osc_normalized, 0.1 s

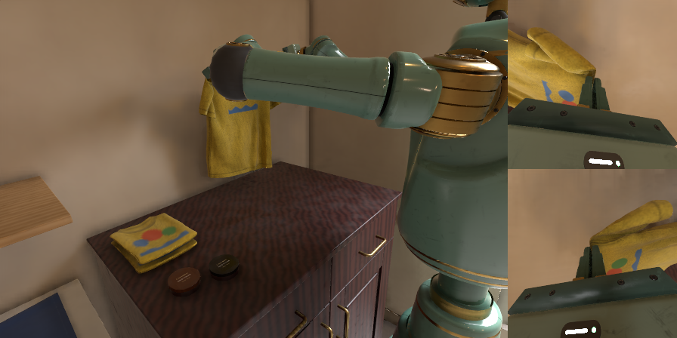R 706 -122 452, 95 18 -27, -26 -5 -96, 3. L 707 149 452, 95 -18 -26, 26 -4 96, 4. Base. Camera -78 726 487, 69 -63 -35, -69 -72 -6

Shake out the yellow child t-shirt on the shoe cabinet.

[0.115, 0.016, -0.032, 0.005, -0.016, 0.004, 0.91, 0.115, 0.018, -0.034, -0.001, -0.012, -0.008, 0.90, 0.000, 0.000, 0.000]
